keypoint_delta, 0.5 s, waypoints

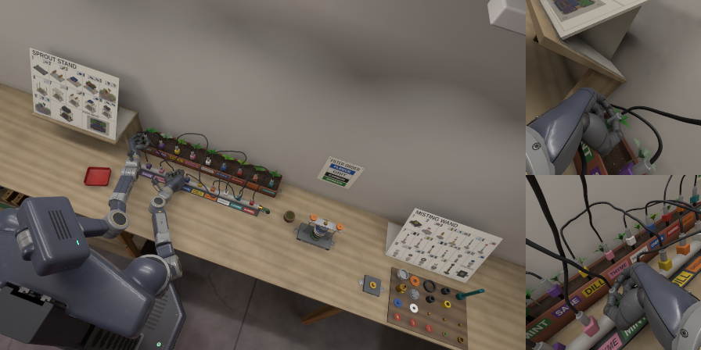R -247 1410 832, -31 44 84, 92 -9 39, 0, tips 21 36 104, 19 57 108, 7 45 63, -10 43 55, -22 42 51. L -396 1349 992, 60 13 79, 79 4 -61, 1, tips 21 -35 105, 19 -56 109, 6 -45 63, -10 -43 56, -22 -41 51. Base. Camera 1471, 13 85 51, 99 -15 0

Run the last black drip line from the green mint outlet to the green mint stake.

R500513499504502500496503497t499517491i503480487m500500500r500500500l501499501 L497517500500495502508498496t500476485i506525481m500501501r499500499l500500500 B500500500
